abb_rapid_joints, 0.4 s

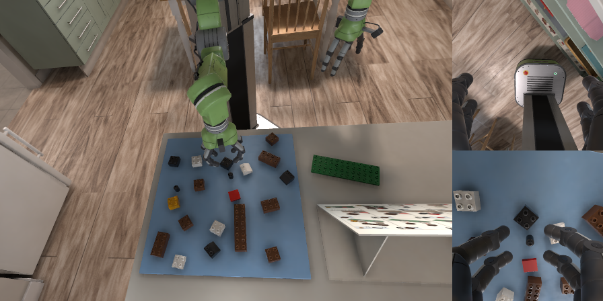R joints 40 -29 61 79 123 144 27, 339 -416 949, 0 1 -100, 56 83 1, 40, tips 18 -28 146, 18 28 147, -18 28 147, -18 -28 147. L joints -15 -50 87 72 126 140 -129, 370 118 987, 0 0 -100, 0 -100 0, 126, tips 18 74 147, 18 -74 147, -18 -74 147, -18 74 147. Torso joints 809. Base. Camera 682 -622 1565, -48 30 -83, 68 72 -13
T_ROB_R: MoveAbsJ [40.4,-28.5,61.1,78.6,123.0,144.5,26.5], vmax, fine, tool0;
T_ROB_R: g_MoveTo 40.3;
T_ROB_R: Set_thumb [18.4,-28.5,146.4];
T_ROB_R: Set_index [18.4,27.8,146.8];
T_ROB_R: Set_middle [-18.4,27.8,146.8];
T_ROB_R: Set_ring [-18.4,-27.9,146.8];
T_ROB_L: MoveAbsJ [-15.3,-50.4,87.0,72.3,126.1,140.0,-128.6], vmax, fine, tool0;
T_ROB_L: g_MoveTo 126.1;
T_ROB_L: Set_thumb [18.4,74.0,146.6];
T_ROB_L: Set_index [18.4,-74.1,146.5];
T_ROB_L: Set_middle [-18.4,-74.1,146.5];
T_ROB_L: Set_ring [-18.4,74.1,146.5];
Set_torso [808.7];
Set_base [0.0,0.0,0.0];

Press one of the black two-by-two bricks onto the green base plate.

T_ROB_R: MoveAbsJ [40.0,-27.9,57.4,82.6,121.2,146.6,42.1], vmax, fine, tool0;
T_ROB_R: g_MoveTo 41.0;
T_ROB_R: Set_thumb [18.4,-28.3,146.4];
T_ROB_R: Set_index [18.4,28.2,146.9];
T_ROB_R: Set_middle [-18.4,28.2,146.9];
T_ROB_R: Set_ring [-18.4,-28.2,146.9];
Set_base [-0.2,0.0,0.0];
